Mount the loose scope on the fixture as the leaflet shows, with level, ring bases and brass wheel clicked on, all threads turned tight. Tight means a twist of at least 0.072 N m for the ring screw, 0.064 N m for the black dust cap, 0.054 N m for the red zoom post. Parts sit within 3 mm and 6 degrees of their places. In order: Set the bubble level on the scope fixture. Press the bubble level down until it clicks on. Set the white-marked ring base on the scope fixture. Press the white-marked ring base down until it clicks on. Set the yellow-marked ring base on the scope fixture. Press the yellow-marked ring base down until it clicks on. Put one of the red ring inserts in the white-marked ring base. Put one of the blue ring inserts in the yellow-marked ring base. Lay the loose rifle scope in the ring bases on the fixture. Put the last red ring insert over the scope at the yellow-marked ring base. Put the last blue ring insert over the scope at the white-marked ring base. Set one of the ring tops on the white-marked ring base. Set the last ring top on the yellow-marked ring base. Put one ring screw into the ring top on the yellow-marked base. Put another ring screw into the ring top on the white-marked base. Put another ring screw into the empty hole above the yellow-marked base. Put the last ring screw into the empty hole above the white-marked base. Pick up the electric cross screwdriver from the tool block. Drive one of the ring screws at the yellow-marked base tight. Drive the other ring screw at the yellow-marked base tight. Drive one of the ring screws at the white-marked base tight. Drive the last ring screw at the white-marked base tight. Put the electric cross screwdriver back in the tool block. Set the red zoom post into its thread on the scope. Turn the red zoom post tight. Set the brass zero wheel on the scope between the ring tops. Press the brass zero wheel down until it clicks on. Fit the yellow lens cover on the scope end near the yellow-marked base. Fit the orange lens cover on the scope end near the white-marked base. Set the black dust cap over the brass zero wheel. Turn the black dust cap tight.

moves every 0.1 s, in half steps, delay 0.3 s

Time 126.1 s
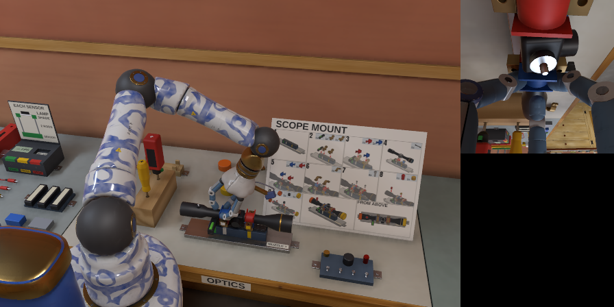C535 R488704477457590506440476424022t500479646i516511646m485508645e441616484

Rt500499500i501500500m499500500
Ri501501500m498501500
Rt500498500i502501500m497501500
Rt500497500i503502500m497502500
Rt500496500i503502500m497502500
Rt500496500
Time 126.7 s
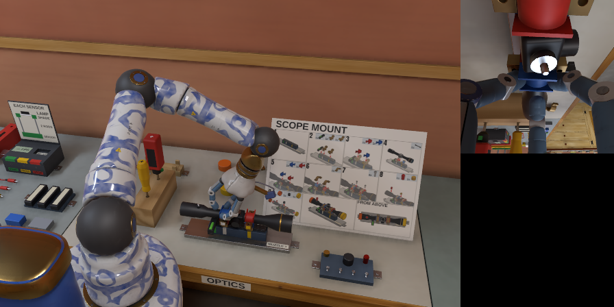C535 R488705477457590506440476424024t500478646i517512646m485509645e441616484

Rt500496500
hold
Rt500497501i501500500
Rt500499501m499501501
R497498501t500501500i502500500m497501501
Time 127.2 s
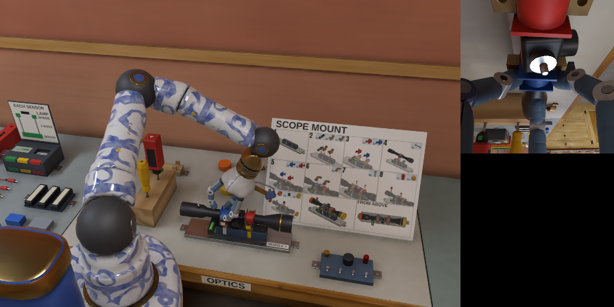C535 R488705477457590506440476424031t500475646i520514646m482511645e441616484

Rt500501500
Rm497501501
Rm498501501
Ri501499500
hold
